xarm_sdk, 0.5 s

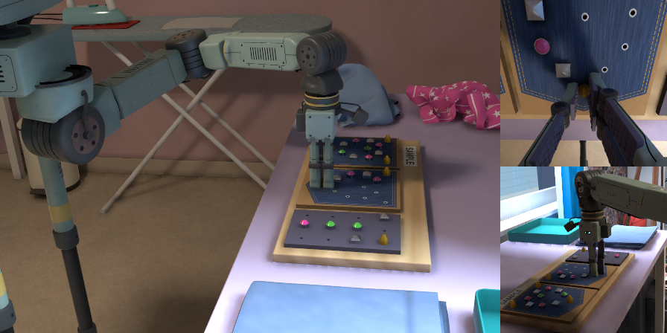R 683 124 43, 0 0 -100, -3 -100 0, 12. Camera 761 -970 556, -18 90 -40, 98 17 -6
arm.set_servo_cartesian([683.1, 124.1, 43.4, 179.9, 0.1, -1.9])
arm.set_gripper_position(88)

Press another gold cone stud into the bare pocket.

arm.set_servo_cartesian([683.0, 124.1, 46.4, 179.8, 0.1, -1.9])
arm.set_gripper_position(194)
